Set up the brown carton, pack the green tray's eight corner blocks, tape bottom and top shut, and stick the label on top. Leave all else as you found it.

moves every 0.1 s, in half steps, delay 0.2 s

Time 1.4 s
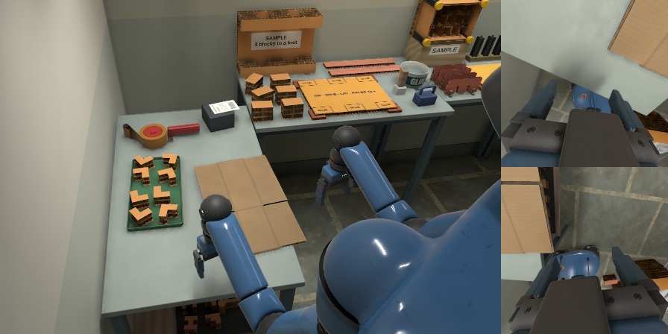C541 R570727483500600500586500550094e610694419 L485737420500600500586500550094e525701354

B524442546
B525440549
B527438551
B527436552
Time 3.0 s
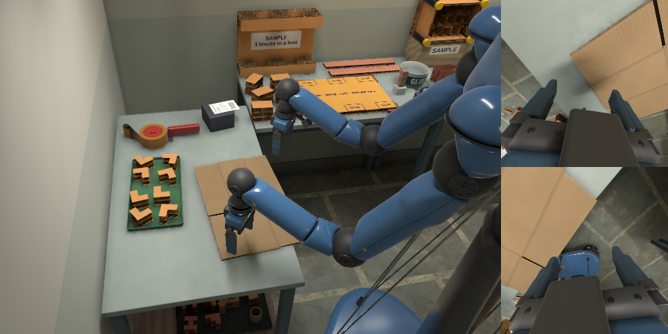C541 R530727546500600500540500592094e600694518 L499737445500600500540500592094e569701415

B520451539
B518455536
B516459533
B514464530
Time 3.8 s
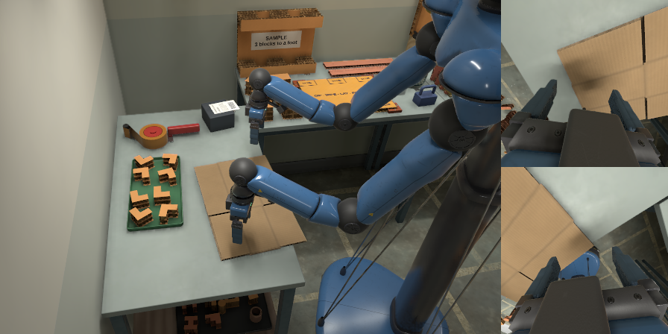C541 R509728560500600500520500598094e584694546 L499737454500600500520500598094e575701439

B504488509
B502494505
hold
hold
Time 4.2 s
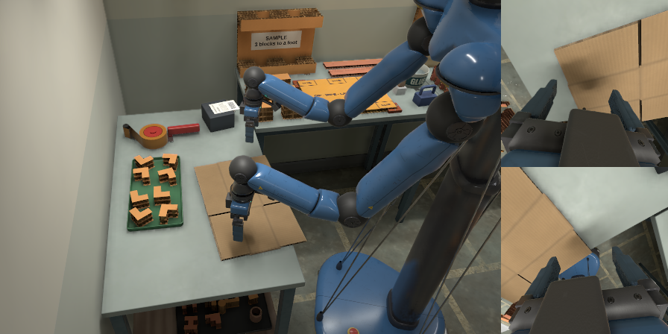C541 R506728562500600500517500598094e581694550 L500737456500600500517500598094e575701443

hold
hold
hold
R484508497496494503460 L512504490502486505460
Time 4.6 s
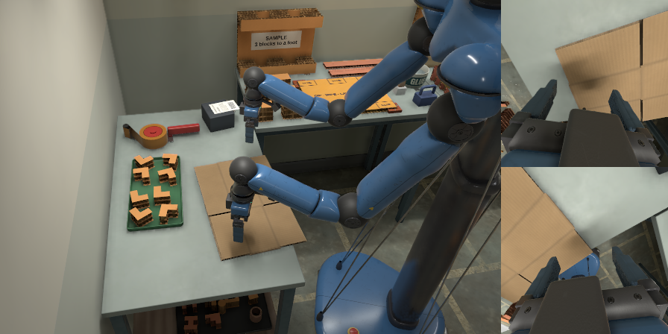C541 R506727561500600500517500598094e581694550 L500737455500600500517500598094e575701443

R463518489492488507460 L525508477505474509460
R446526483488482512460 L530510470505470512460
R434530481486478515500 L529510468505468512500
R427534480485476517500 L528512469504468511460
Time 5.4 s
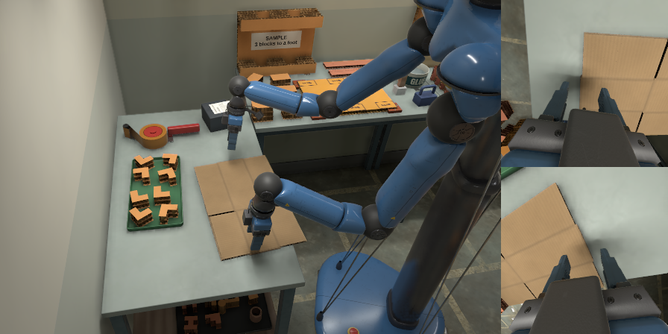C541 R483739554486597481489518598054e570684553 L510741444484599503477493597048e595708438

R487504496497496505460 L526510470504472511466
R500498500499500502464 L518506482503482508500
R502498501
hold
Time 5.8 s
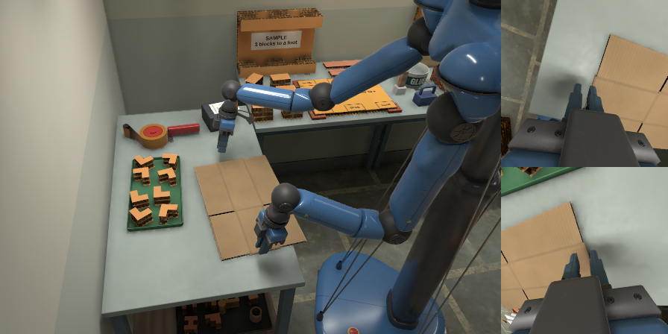C541 R478742553483596476482521596007e566680554 L515743439476597503459488590000e606710437

hold
hold
hold
hold
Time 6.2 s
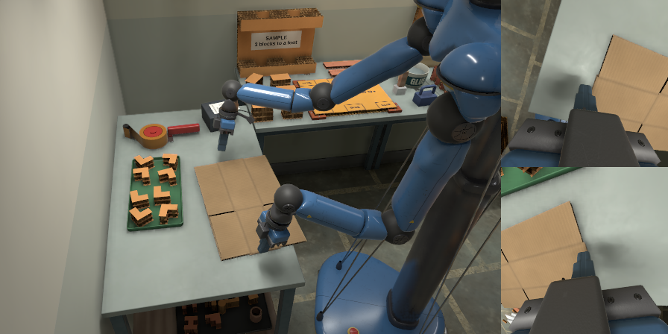C541 R478742553483596476482521596000e566681554 L515743439476597502459488590000e606710437

hold
hold
hold
hold
R501498498
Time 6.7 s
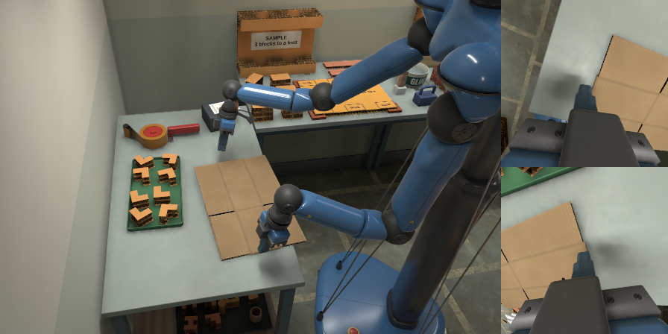C541 R478742553483596476482521596000e566681554 L515743439476597502459488590000e606710437

hold
hold
hold
R506540514500502500500 L497540512500502500500
R509574527500504500500 L494574522500504500500
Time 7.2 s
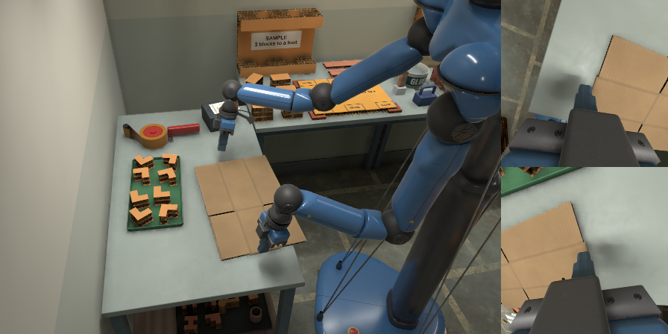C541 R478741553483596476482521596000e566681554 L515743439476597502459488590000e606710437

R507568521 L497566516
R501540507 L500540509
R504516493502500501500 L500520509
R506502483 L497506514
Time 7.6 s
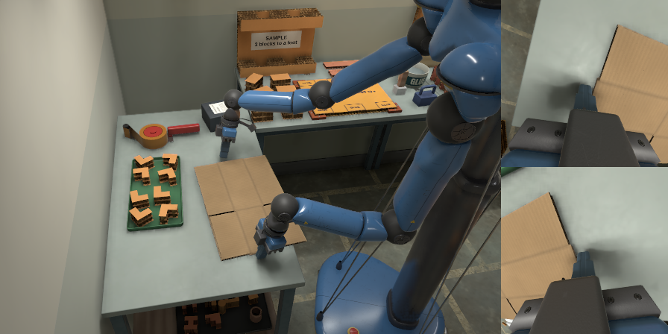C541 R479755557483596476484522596000e565679556 L514756442476597503461488591000e608710437

R505500485 L497504516
R503500490 L495504515
R501496494 L496504513
R502490492 L496504513
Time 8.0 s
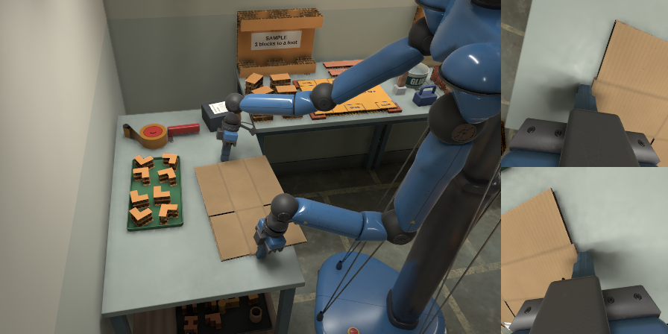C541 R480755554482596477484520597000e567681554 L514757444476597502461489591000e607710437

R503482490
R503474490
R503466488 L497504505
R503462488 L498504504
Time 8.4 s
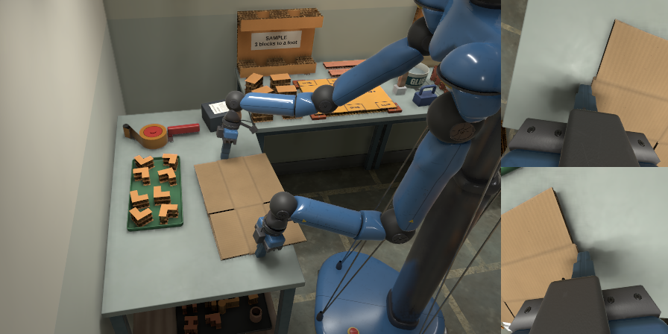C541 R480751554482596478484519597000e569683554 L514757445477597501461489591000e607710437

R503456486 L498502504
R505448480
R507440472 L499500502
R510436465 L499498502
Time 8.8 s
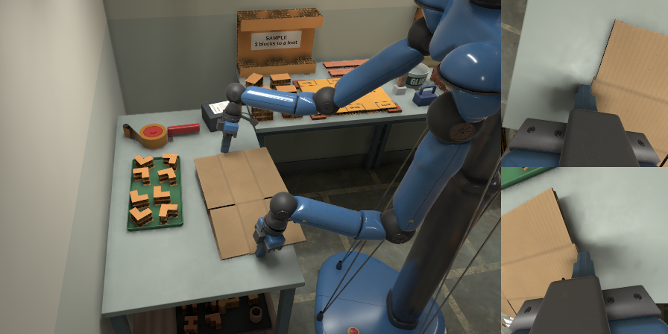C541 R481741552482596478484520597000e570685553 L514757445477597502461489591000e607710437

R511442463 L498498504
R511450463 L497498505
R511454463
R512458461 L496498507
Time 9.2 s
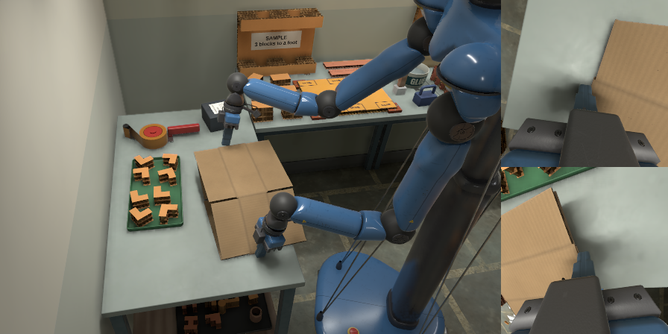C541 R483728545482596477484520597000e571686550 L514757445477597502461489591000e607710437

R513462460 L496498507
R512464457 L496498507504500502500
R514468453 L496498507517500506500
R514472453 L496496507531500510500
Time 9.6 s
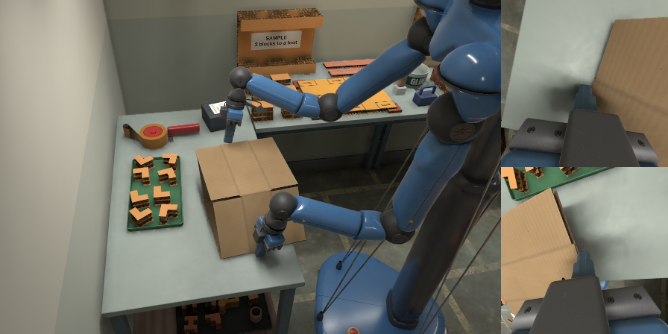C541 R485719537482596477484520597000e572687546 L514757445476597503461488591000e607710437

R515478452 L498496508537500511500
R515482452 L497496510537500511500
R515486452 L496496509537500511500
R516488450 L496496507537500511500
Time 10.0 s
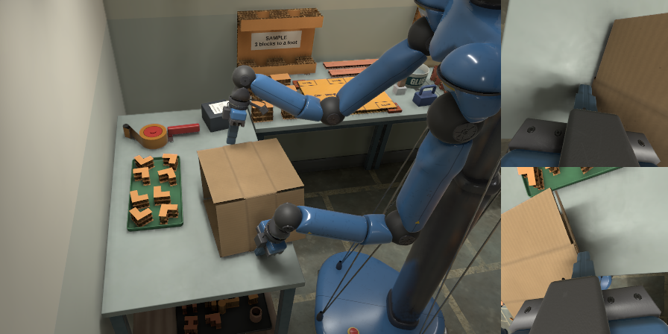C541 R488714527483596477484520597000e573688542 L513756447469591526463463585000e611710436

R516494450 L497496505537500511500
R516498450 L497496505537498511500
R516502450 L499498506537498511500
R516506450 L500498504537500511500
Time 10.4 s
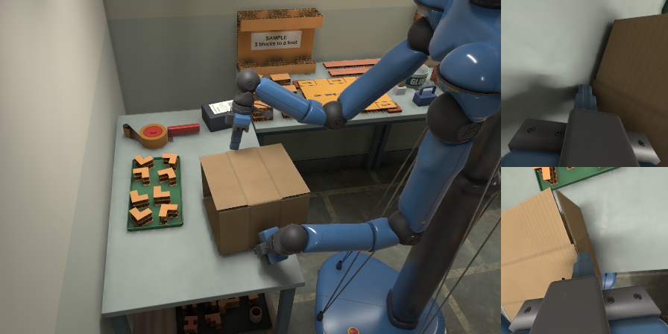C541 R492712516483596477484520597000e574689537 L512756448462578550467438571000e613710436

R516512450 L500498504536500513500
R513514460 L498498504531500510500
R499504506 L499498502506500501500
R483492554 L500498500477500493500
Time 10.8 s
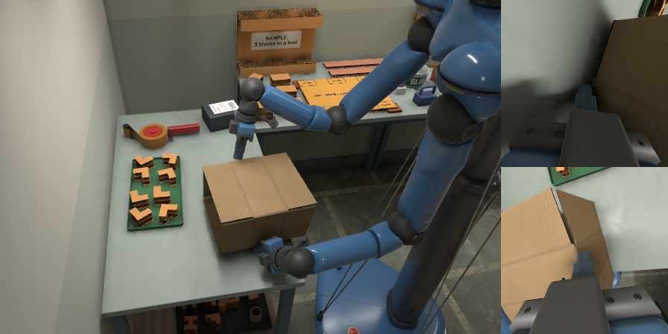C541 R495713505483596477484521596000e577690532 L512756449456558568473419552000e613710436

R475492579 L499500502465500490500
R475498583 L501500503463500489500
R477506580 L499500502463500489500
R476514577 L500500500463500489500
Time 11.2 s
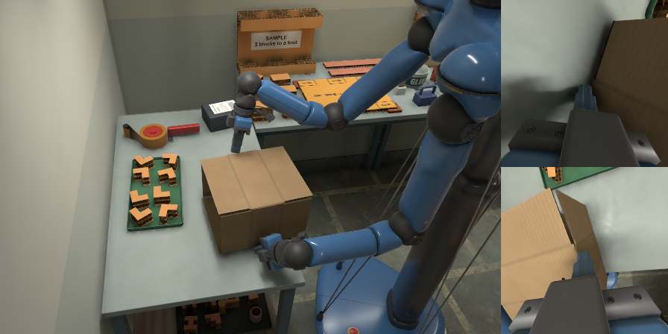C541 R491712519483596476484521596000e573688538 L512756449460574554468434568000e614710436

R477522574 L500500500463500489500
R478528572 L500502500464500487500
R479536570 L500502500465500490500
R479542565 L500502500465500490500
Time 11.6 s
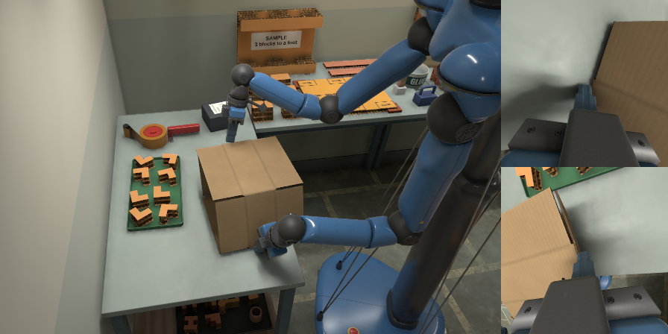C541 R486716535483596476484521596000e571686546 L512756449468590530463459583000e611710436

R482550560 L500502500466500488500
R482556556 L500502500469500490500
R483560554 L500502500480500495500
R485558548
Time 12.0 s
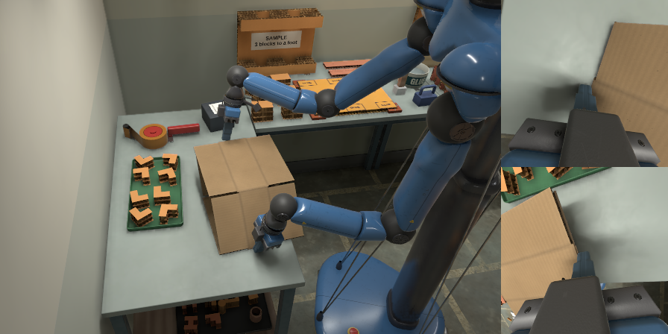C541 R481727549483596476484521596000e569684552 L512756449475597505461485591000e606710437

R492536530
hold
R500498500 L503498499
hold
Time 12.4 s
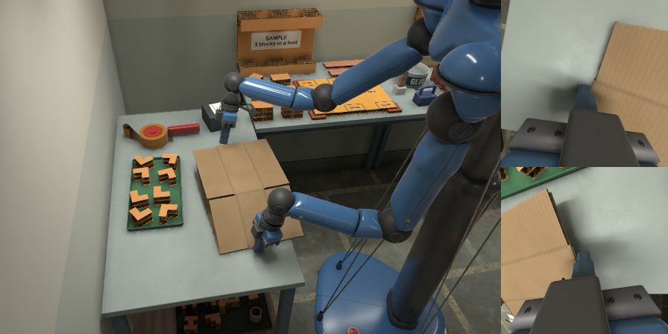C541 R479736556483596476484521596000e568682555 L512757449476597502461488591000e605710438

hold
R510484525502508501538 L505476494496506500500
R522472546502518501500 L510452489488512501500
R544472542503526504500 L512454503481518502500
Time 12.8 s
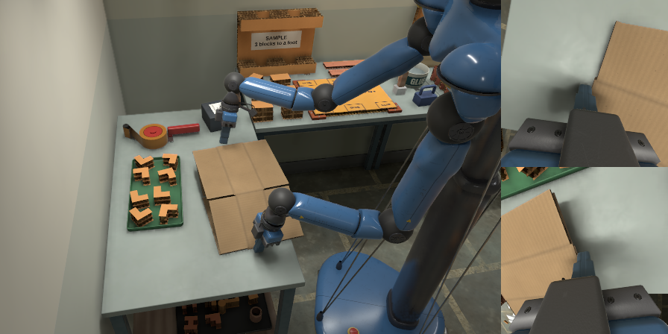C541 R480734558482596478486520597000e569683555 L513754448476597502462489592000e606710438

R564478529503532504500 L509466522477522502540
R573484524505534504500 L506470528476524504540
R572484522505534504500 L506472529476524504540
R570484521503536504500 L506474529476524504540
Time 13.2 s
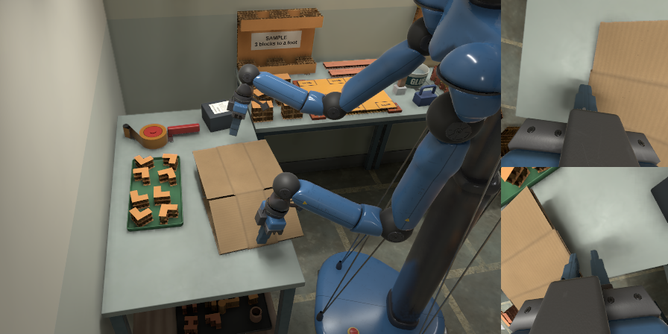C541 R492729566475596485508518598038e582694556 L515746452473596490478504597002e606710439

R571486524504536502500 L506472529476524504540
R571486524505534503500 L505472531476526504530
R571484524505534504500 L505472531474526503500
R573484524503536504500 L505472531474524503500
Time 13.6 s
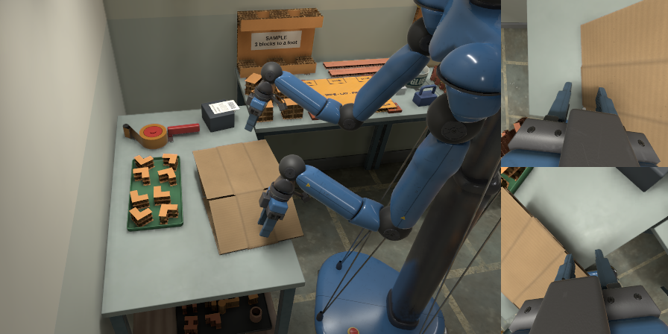C541 R508725571469595496533515593038e596702553 L516740458467592478496522597059e605710440

R573484524505536503500 L505472531476524504500
R571484524505534503500 L505472531476524504500
R565486521503532504500 L503470530476524504500
R540492513502520501500 L505470531476524504500
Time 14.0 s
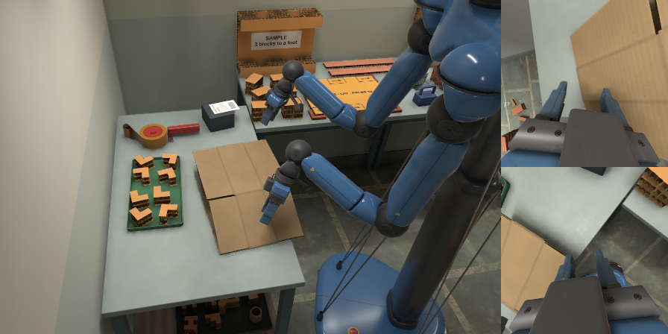C541 R524722576466594507557514581038e609707550 L517733465459585467513541590060e604709443

R513498504 L505472531476526504500
L502472532476526504500
R498500499 L502472532476524504500
L504470533474524503500
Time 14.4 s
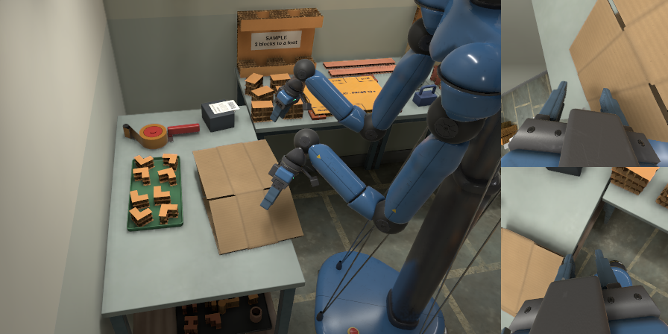C541 R529721578467594511564514576038e613708549 L518727472450577461528557577060e603709446

L504470533474524503500
L504470533476524504500
L504470533476524504500
L503470535476524504500
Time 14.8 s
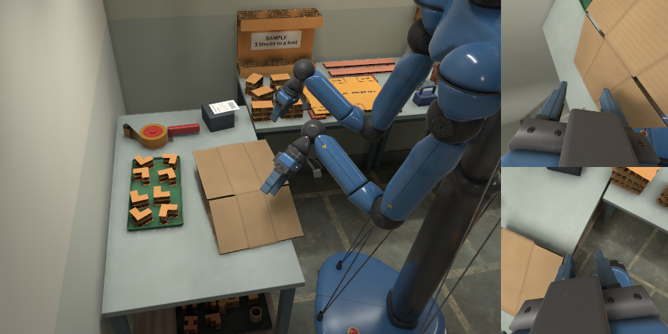C541 R529721578467594511564514576038e613708549 L519720480440567457539572558060e603709449

R500500500 L503472535476526504500
L504472533476526504500
L505472531477522502500
L502482519486514502500
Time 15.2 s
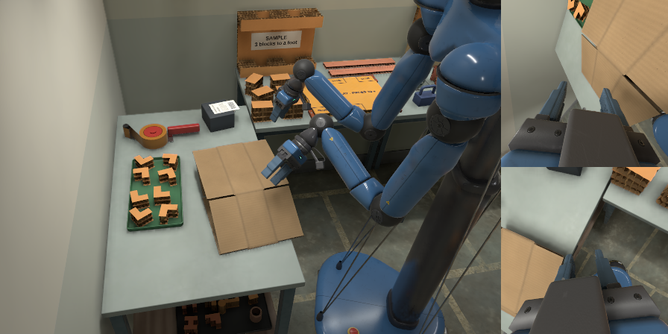C541 R529721578467594511564514576038e613708549 L520714488430558458546582535060e603708451

L499494506
L500500500
hold
hold
hold
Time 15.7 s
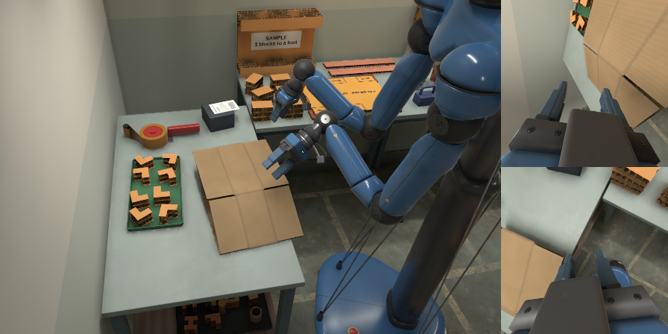C541 R529721578467594511564514576038e613708549 L520712490427554458547584527060e603708452

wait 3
R500496500 L501496498
R500486500e503486499 L501486498e500486500
R500472500e503470499 L500472500e500470500
R500460500e503460499 L500460500e500460500
R503450499e497458501 L500450500e498458504
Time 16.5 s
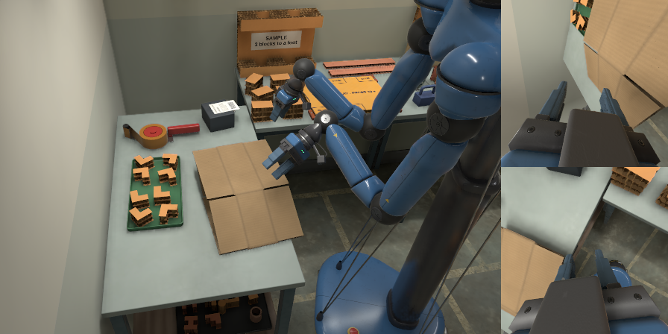C541 R529718578467594511564514576038e613705549 L520709490427554458547584527060e603705452

R501446498e495458502 L500446500e498458504
R500456500e497460501 L500454500e499460502
R500462500e500460500 L500460500e500460500
R500460500e500460500 L500460500e500460500
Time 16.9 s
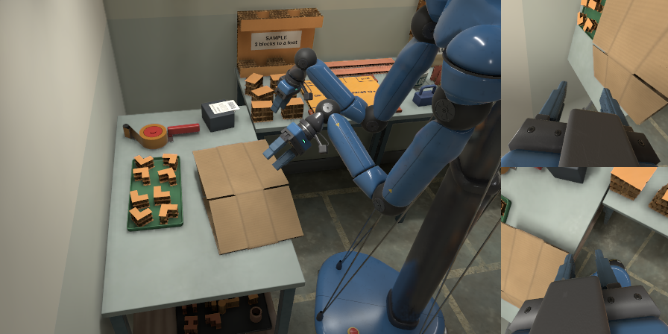C541 R529707578467594511564514576038e612695550 L520698490427554458547584527060e603696453

R500458500e500460500 L500460500e500460500
R500460500e502460501 L500460500e500460500
R500460500e503460499 L500460500e500460500
R500460500e503460499 L500460500e500460500
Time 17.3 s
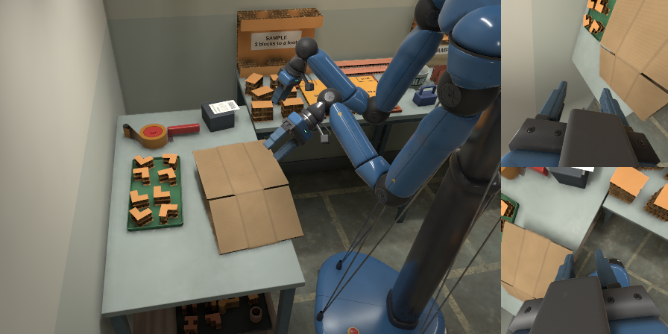C541 R529699578467594511564514576038e612686550 L520689490427554458547584527060e603687453

R500464500e505460498 L500466500e501460498
R500476500e508464497 L500476500e503464495
R500490500e508482497 L503488499e502480496
hold
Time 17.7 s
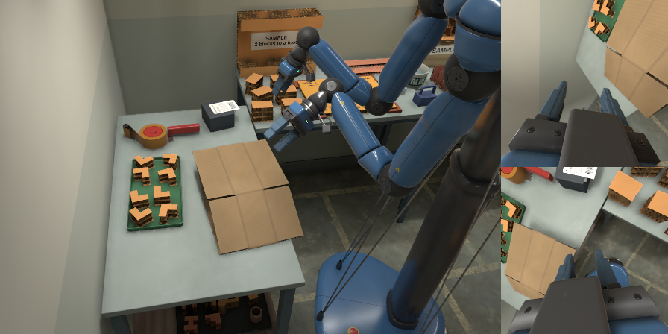C541 R529690578467594511564514576038e613677549 L520681490427554458547584527060e603678452

L500500500
R500496500
hold
hold
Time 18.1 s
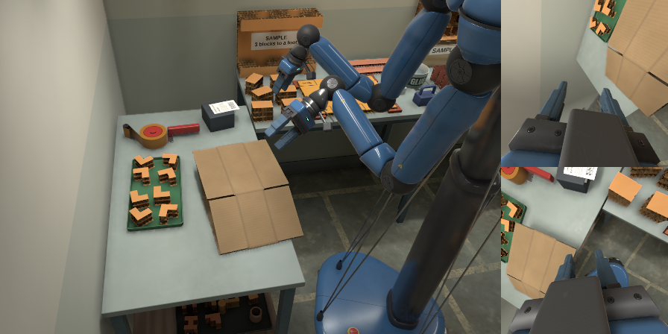C541 R529690578467594511564514576038e613677549 L520681490427554458547584527060e604677452

B495498491
B487494473
B479490456
B474488447
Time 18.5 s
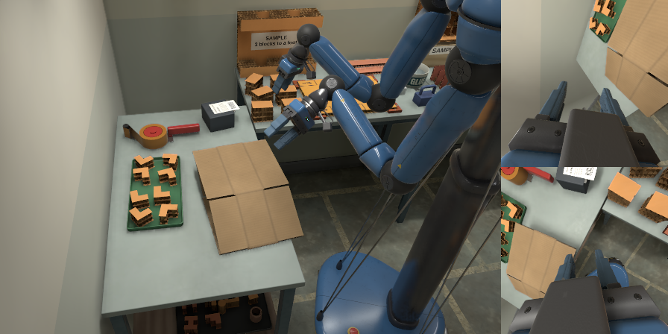C541 R532690580467594512565513575038e618677551 L520681493426555460548584526060e605677454

B473487447
B478489455
B486493471
hold
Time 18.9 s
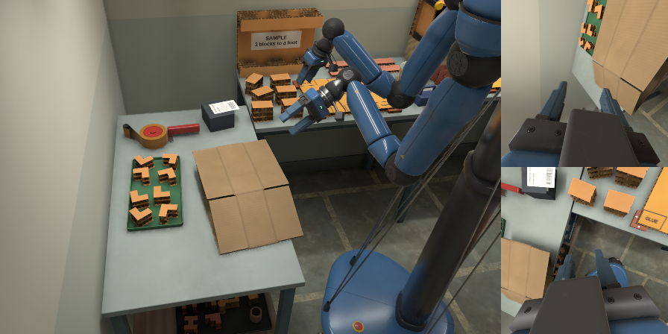C541 R561690600469594516576514564038e640677557 L537680515421554472551584518060e612677463

hold
hold
L494502499
hold
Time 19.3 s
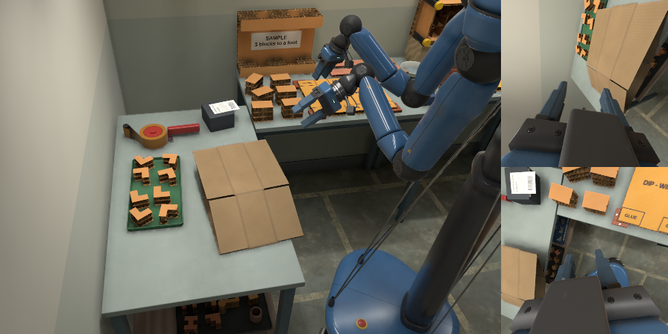C541 R567690602470594518578514561038e642677557 L539681519420554474552584517060e613677464

hold
hold
hold
hold
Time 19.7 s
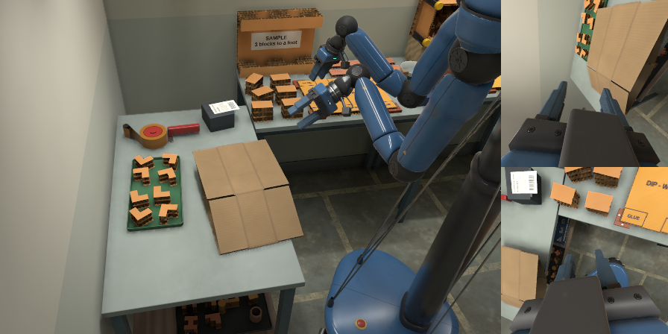C541 R567690603470594518578514561038e642677558 L539681519420554474552584516060e613677464

hold
L496540500
L500578500
L503590499
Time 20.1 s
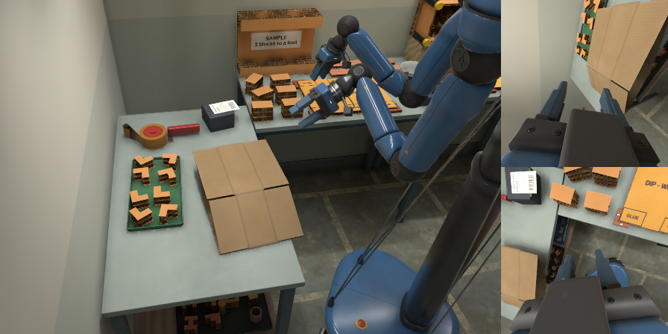C541 R566690603470594518578513561038e642677557 L539682519420554475552584517060e613678463

L502590501
L498592499
L496592500
L496592500
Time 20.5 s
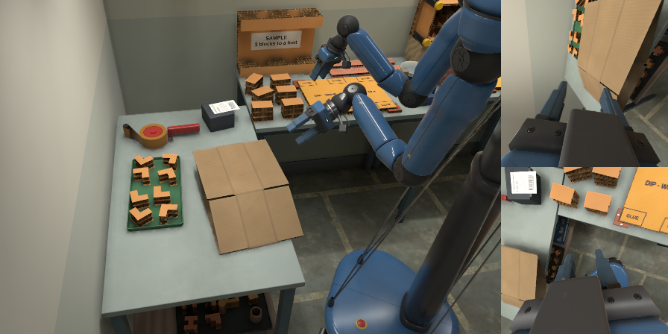C541 R567690603470594518578514561038e643677557 L539702519420554474551584516060e615678460

L496590500
L487584496
L479576492
L485546495
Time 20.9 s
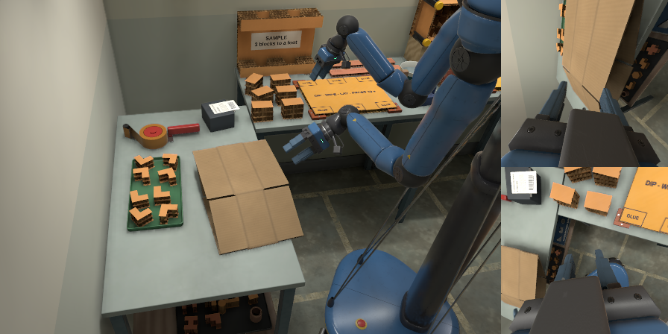C541 R566690603470594518578513561038e642677557 L537723519420554474551584516060e614678461

hold
hold
L501498498
hold
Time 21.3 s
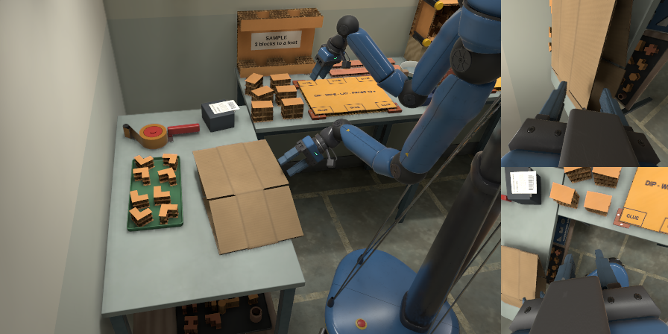C541 R567690603470594518578514561038e642677557 L534731518420554474552584517060e613678462

hold
L501498503
hold
hold
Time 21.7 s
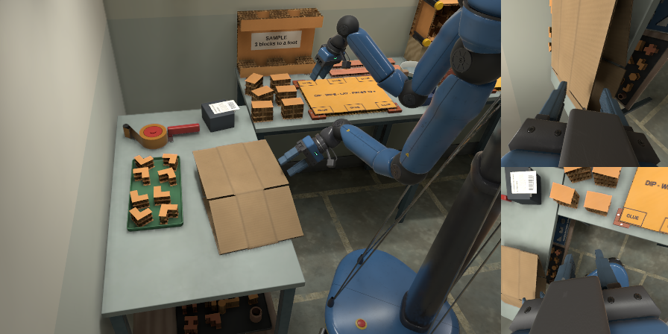C541 R567690603470594518578514561038e643677557 L535731518420554475552584516060e613678462

hold
L483510494
L467520486
L462524486
L463524489
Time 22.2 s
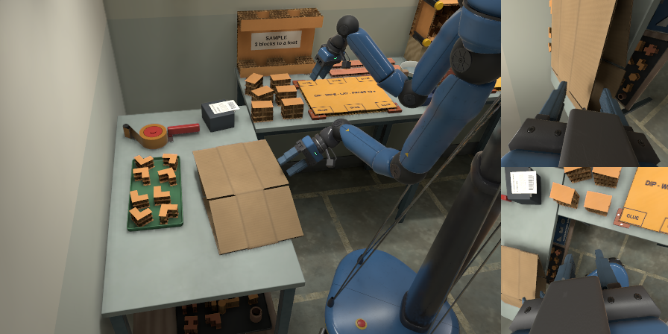C541 R567690603470594518578514561038e642677557 L532732517420554474552584517060e612678463

L465524490
L467516490501500498495
L471484490
L476448490
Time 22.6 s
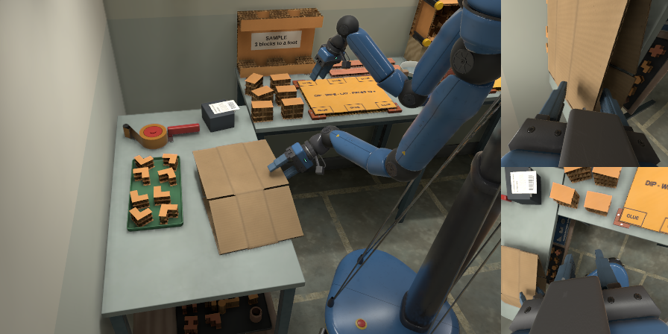C541 R567690603470594518578514561038e642677557 L524738514420554474552584516060e609677465

L474432489
L469432490
L465436490499500502495
L463444489
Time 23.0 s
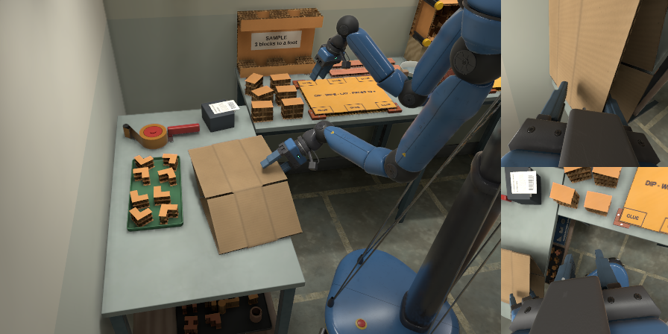C541 R567690603470594518578514561038e642677557 L518727512421555475553583517055e609677463

L477468493500500500495
hold
L500498500499500502495
hold
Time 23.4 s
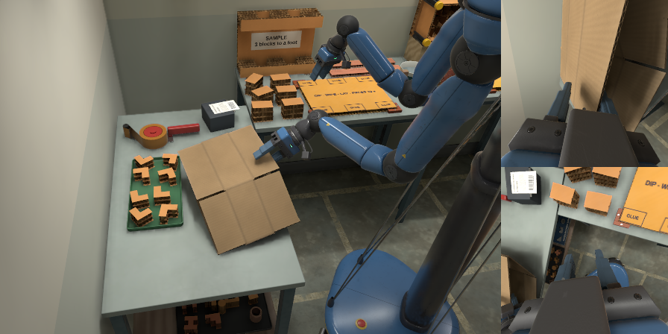C541 R567690603470594518578514561038e642677557 L511718510421555475553583517046e607677462

L503498499500500500495
hold
L500500500500500500495
hold
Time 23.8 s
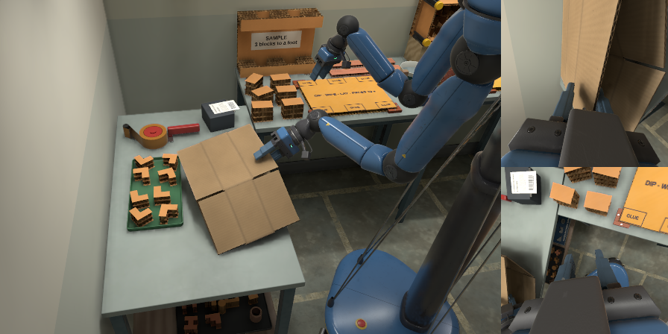C541 R567690603470594518578514561038e642677557 L512717510420555475552584516036e608677462

L500500500500500500495
hold
L500498500500500500495
hold
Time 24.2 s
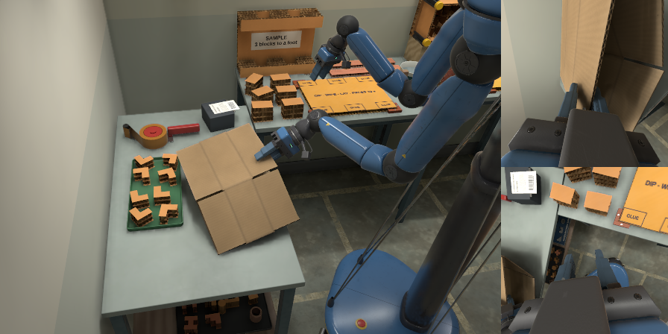C541 R567690603470594518578514561038e642677557 L512717510420555475552584516026e608677462

L500500500500500500495
hold
L502500501500500500495
hold
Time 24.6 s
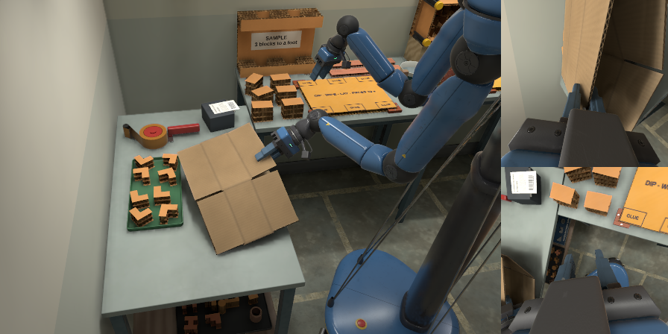C541 R567690603470594518578514561038e642677557 L512717510420554475552584517017e608677463

L501500498501500498496
hold
L501500498499500497497
hold
